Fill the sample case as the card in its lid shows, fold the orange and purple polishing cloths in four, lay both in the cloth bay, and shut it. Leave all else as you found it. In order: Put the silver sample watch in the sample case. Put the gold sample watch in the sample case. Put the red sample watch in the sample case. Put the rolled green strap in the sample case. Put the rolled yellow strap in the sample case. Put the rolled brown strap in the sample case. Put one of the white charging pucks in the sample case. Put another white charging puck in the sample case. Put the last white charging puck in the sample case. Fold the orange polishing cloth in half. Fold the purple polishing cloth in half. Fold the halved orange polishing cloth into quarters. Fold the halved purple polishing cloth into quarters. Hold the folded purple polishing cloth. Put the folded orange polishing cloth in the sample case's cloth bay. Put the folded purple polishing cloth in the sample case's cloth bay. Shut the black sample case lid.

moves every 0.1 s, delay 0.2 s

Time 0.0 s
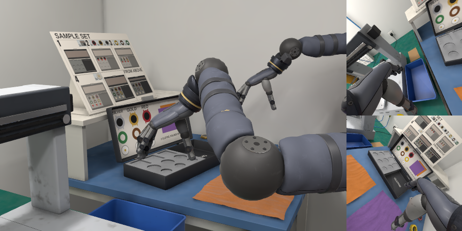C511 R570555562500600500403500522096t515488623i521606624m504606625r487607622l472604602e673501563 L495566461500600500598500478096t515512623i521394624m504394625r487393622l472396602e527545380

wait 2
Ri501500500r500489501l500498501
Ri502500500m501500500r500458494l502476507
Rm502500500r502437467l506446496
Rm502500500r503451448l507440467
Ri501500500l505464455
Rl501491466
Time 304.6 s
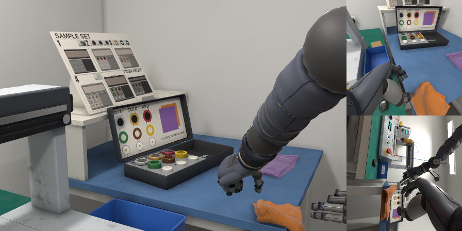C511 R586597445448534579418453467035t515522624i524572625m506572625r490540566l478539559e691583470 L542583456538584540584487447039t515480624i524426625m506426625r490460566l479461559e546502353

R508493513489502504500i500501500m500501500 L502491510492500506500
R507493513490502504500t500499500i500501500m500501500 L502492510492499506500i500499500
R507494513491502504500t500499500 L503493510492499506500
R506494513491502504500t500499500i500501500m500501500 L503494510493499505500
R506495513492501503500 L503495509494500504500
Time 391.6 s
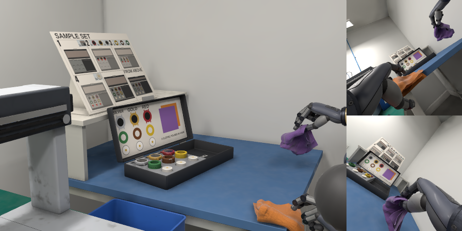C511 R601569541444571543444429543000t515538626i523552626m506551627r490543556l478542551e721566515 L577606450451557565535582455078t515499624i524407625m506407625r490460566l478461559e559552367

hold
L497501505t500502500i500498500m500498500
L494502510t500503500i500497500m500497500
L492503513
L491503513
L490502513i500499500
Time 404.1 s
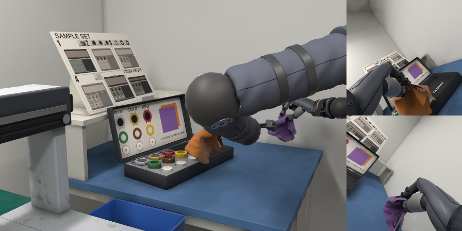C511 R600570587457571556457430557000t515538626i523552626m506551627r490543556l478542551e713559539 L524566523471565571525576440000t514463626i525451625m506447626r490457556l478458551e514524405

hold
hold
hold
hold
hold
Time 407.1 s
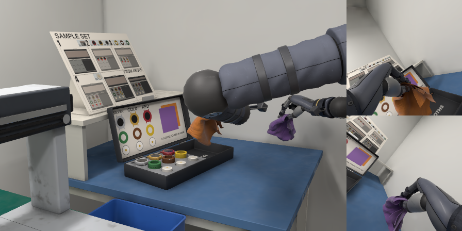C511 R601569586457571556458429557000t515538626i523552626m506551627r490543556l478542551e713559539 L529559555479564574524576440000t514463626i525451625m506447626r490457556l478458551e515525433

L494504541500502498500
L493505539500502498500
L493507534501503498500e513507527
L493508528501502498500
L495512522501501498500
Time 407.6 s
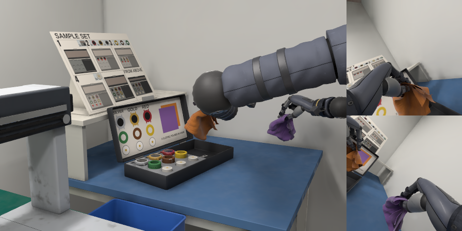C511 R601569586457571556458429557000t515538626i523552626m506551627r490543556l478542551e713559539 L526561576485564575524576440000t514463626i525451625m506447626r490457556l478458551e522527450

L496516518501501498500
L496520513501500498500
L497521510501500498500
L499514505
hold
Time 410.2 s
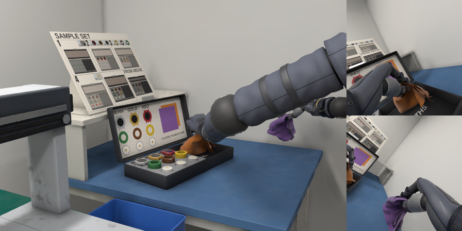C511 R601569586457571556458429557000t515538626i523552626m506551627r490543556l478542551e713559539 L524585578498572570533566433000t514463626i525451625m506447626r490457556l478458551e530540453

L502511489495502497500e493492495
L500509489495502497500
L501510490495501497500
L499509490495501498500
L499507491495501499500
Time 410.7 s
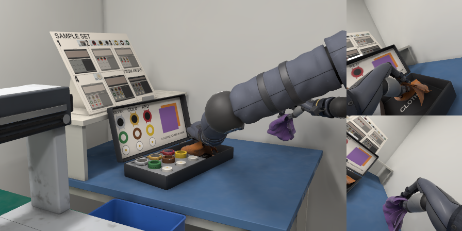C511 R601569586457571556458429557000t515538626i523552626m506551627r490543556l478542551e713559539 L525591572503577563535559427000t514463626i525451625m506447626r490457556l478458551e527538450

L499506491496501499500
L499505492496501499500
L498502495
hold
hold
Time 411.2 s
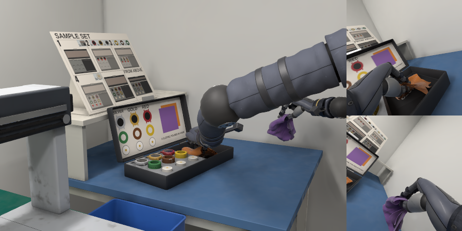C511 R601569586457571556458429557000t515538626i523552626m506551627r490543556l478542551e713559539 L524594568506581558534553422000t514463626i525451625m506447626r490457556l478458551e524534449

L501500500
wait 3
L500500500i496509496
Lt503482494i497505498m500507496r500501502l500501501
L500500501t502493497i499496500m501500498r500501503l500501503
Lt501501498i499490501m501496499r500502508l501503506
Lt501502499i499492500m500496500r500502507l501502507
Li499495499m500496500
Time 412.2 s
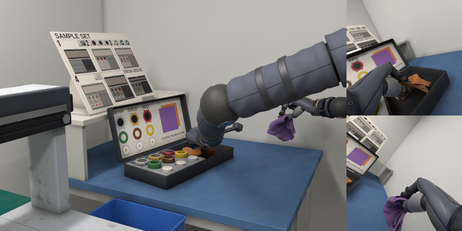C511 R601569586457571556458429557000t515538626i523552626m506551627r490543556l478542551e713559539 L524594568506581558534553422000t514462625i525448626m506446626r490458559l478460553e525534449

Li500499499m500498500r500500502l500500502
Li500501500r500500502
Lt500503500i500498500m500498500r500500501
L500499500
Li500498500m500498500
Lt500501500
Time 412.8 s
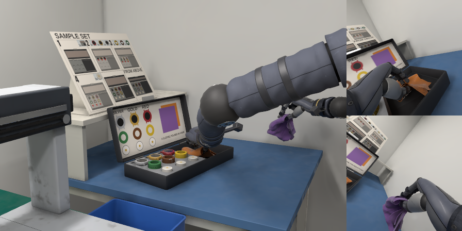C511 R601569586457571556458429557000t515538626i523552626m506551627r490543556l478542551e713559539 L524594568506581558534553422009t515465625i524441625m506441625r490460566l479461559e525534449

Lt500504500i500496500m500496500
L499499501i500497500
hold
hold
Lt500503500i500496500m500497500
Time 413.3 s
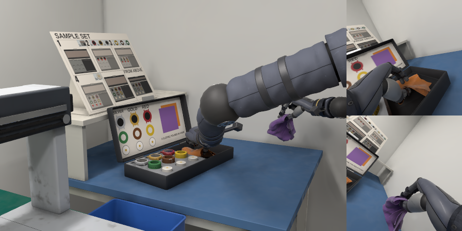C511 R601569586457571556458429557000t515538626i523552626m506551627r490543556l478542551e713559539 L524594568506581558534553422019t515470625i524437625m507436625r490460566l479461559e525534450

hold
L500499501
hold
L500500499t500504500i500497500m500497500
L501498493i500497500m500496500
L503495487
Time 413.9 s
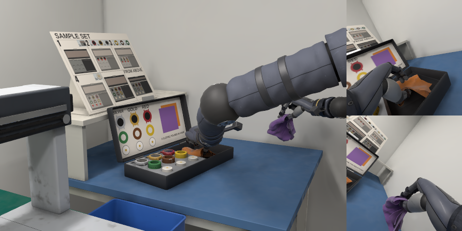C511 R601569586457571556458429557000t515538626i523552626m506551627r490543556l478542551e713559539 L524594568506581558534553422026t515474625i524432625m507433625r490460566l479461559e525534450

L505490484t500505500i500496500m500495500
L505487483t500504500m500497500
L504482485499500501500t500504500i500496500m500496500
L504479489498500501500e488469496
L503477493496500502500
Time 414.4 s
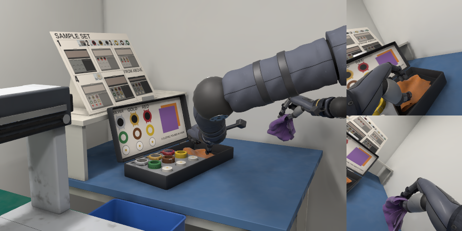C511 R601569586457571556458429557000t515538626i523552626m506551627r490543556l478542551e713559539 L526588561505582558534553422039t514480625i524427625m507426625r490460566l479461559e519527443

L502478495494499502500
L501479496494499502500
L501482498495500502500
L501489499497500501500
hold
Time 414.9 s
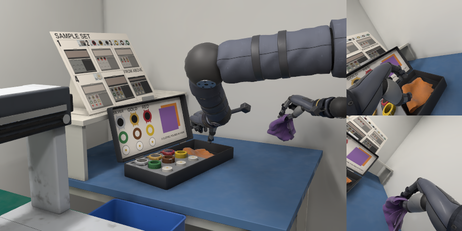C511 R601569586457571556458429557000t515538626i523552626m506551627r490543556l478542551e713559539 L527577558501586551533547418041t514481625i524425625m507425625r490460566l479461559e516509445

L500500500499500500500
hold
hold
L501500500
hold
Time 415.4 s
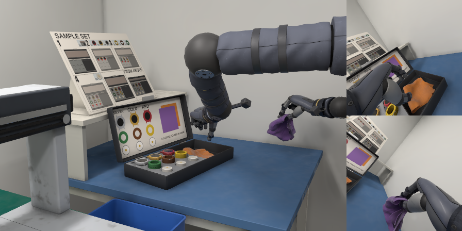C511 R601569586457571556458429557000t515538626i523552626m506551627r490543556l478542551e713559539 L527576558501587549533546418041t514481625i524425625m507425625r490460566l479461559e516507446

hold
R492497499501499500500 L496497494
R483495498502499500500 L492494487
R477493497503498501500 L488491483499501499500
R475493496504498501500 L486490482498501499500e494483483
R473493497504498500500 L484489481e495483483
R471493498504498501500 L484488481498501500500
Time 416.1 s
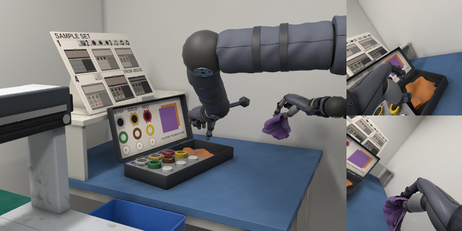C511 R594567585455569558457427553000t515538626i523552626m506551627r490543556l478542551e705563540 L523574552502587548533545417041t514481625i524425625m507425625r490460566l479461559e513503440

R469492497504497501500 L482487482498501499500
R467494496504497501500 L481487482498501499500
R466494496505497501500e469508503 L479485484
R465496496505497501500e468506503 L479484486
R464497497505497501500 L479484488501500500500
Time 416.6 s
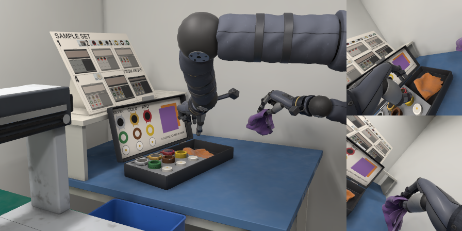C511 R577563584452564561456423546000t515538626i523552626m506551627r490543556l478542551e689569541 L514567543503589546532542415041t514481625i524425625m507425625r490460566l479461559e511495430

R463498496505497501500 L478484489
R462499495505496501500 L477485490501500501500
R461500494505494501500 L477485492502500501500
R460501495505494501500 L479485493
R461502495505494501500e470498499 L480486495501500500500
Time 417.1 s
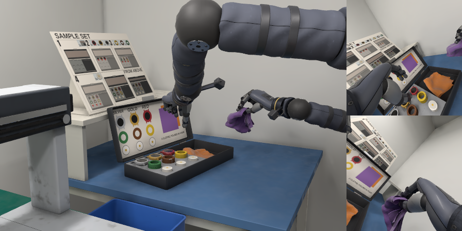C511 R557562582447557563454418535000t515538626i523552626m506551627r490543556l478542551e672571540 L502559537503588547532544416041t514481625i524425625m507425625r490460566l479461559e511492422

R464502495505494502500e472497500 L482487497501500500500
R468503497505494502500 L485489498
R472504499505495501500 L491494499501499500500
R477504502505495501500 L497498500
R483511503504496501500
